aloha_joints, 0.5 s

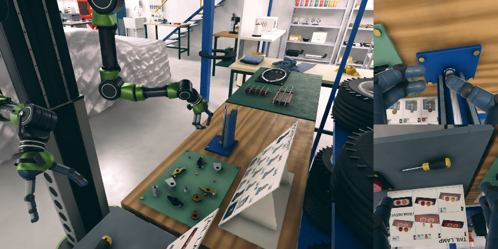R joints 0 -41 137 -44 -68 -70, 335 -290 1079, 57 0 -82, 0 100 0, 126, tips 0 -75 146, 12 74 147, -12 74 147. L joints 28 -11 106 -25 -56 -118, 443 429 983, 33 -3 -94, 22 97 4, 26, tips 0 22 130, 12 -21 131, -12 -21 131. Torso joints 829. Base. Camera 875 -511 1581, -44 75 -49, 86 51 1
[0.491, -0.191, 1.858, -0.428, -0.976, -2.052, 0.20, 0.000, 0.022, 0.130, 0.012, -0.021, 0.131, -0.012, -0.021, 0.131, -0.004, -0.719, 2.395, -0.762, -1.192, -1.227, 1.00, 0.000, -0.075, 0.146, 0.012, 0.074, 0.147, -0.012, 0.074, 0.147, 0.829, 0.000, 0.000, 0.000]

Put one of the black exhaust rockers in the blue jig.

[0.491, -0.191, 1.858, -0.427, -0.976, -2.053, 1.00, 0.000, 0.072, 0.147, 0.012, -0.073, 0.147, -0.012, -0.073, 0.147, -0.005, -0.719, 2.395, -0.762, -1.193, -1.227, 1.00, 0.000, -0.075, 0.146, 0.012, 0.074, 0.147, -0.012, 0.074, 0.147, 0.829, 0.000, 0.000, 0.000]
